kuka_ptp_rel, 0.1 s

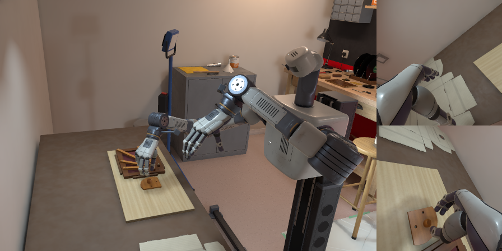R joints 47 41 -33 93 67 -78 -15, 606 -225 926, 0 0 -100, 71 71 0, 32, tips 15 23 125, 24 70 125, 6 71 125, -10 40 66, -21 39 59. L joints 116 43 -82 110 -98 93 -114, 519 141 1193, 0 0 -100, -100 0 0, 96, tips 15 12 123, 21 -106 124, 4 -106 125, -13 -107 122, -28 -104 102. Torso joints 672. Base. Camera 893 979 1651, -33 -86 -38, -94 34 4

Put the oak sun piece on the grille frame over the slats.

R: PTP_REL {A1 -0.67, A2 0.05, A3 -0.04, A4 -0.14, A5 -0.17, A6 0.65, A7 -0.37}
R: GRIP(32.3)
